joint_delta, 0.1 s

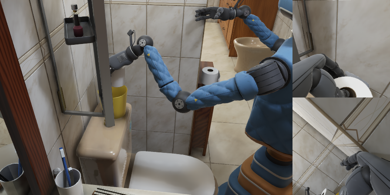R joints 64 29 -34 104 -105 46 -97, 577 -23 1230, -9 99 -6, 99 9 -4, 96, tips 17 -13 122, 29 106 124, 6 107 125, -18 107 121. L joints 56 28 -1 85 -12 -94 88, 662 533 1060, 64 3 -77, 6 -100 0, 20, tips 16 -28 123, 25 -64 124, 6 -65 124, -14 -62 121. Torso joints 333. Camera -306 1072 1629, 65 -51 -56, -62 -79 0

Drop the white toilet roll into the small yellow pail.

R500500500500501500500500 L523502499432499553503485t505468488i499517494m500509496r500504499
